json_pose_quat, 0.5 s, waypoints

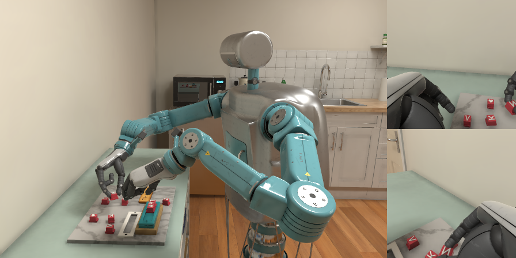R 566 91 87, -14 57 -81, 97 23 0, 4, tips 15 34 124, 15 62 125, 7 44 65. L 502 214 130, 18 -54 -82, -94 -33 1, 29, tips 15 -16 124, 15 -77 125, 7 -43 74. Base. Camera 548 998 490, -24 -94 -23, -97 24 1
{"right": {"position": [0.566, 0.091, 0.087], "rotation": [0.245, -0.590, -0.745, -0.191], "gripper": 0.004, "thumb": [0.015, 0.034, 0.124], "index": [0.015, 0.062, 0.125], "middle": [0.007, 0.044, 0.065]}, "left": {"position": [0.502, 0.214, 0.130], "rotation": [0.177, 0.778, -0.552, 0.243], "gripper": 0.029, "thumb": [0.015, -0.016, 0.124], "index": [0.015, -0.077, 0.125], "middle": [0.007, -0.043, 0.074]}, "base": [0.000, 0.000, 0.000]}

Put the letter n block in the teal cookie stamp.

{"right": {"position": [0.475, 0.155, 0.083], "rotation": [0.193, -0.749, -0.583, -0.248], "gripper": 0.000, "thumb": [0.017, 0.045, 0.121], "index": [0.017, 0.052, 0.121], "middle": [0.007, 0.044, 0.063]}, "left": {"gripper": 0.028}}
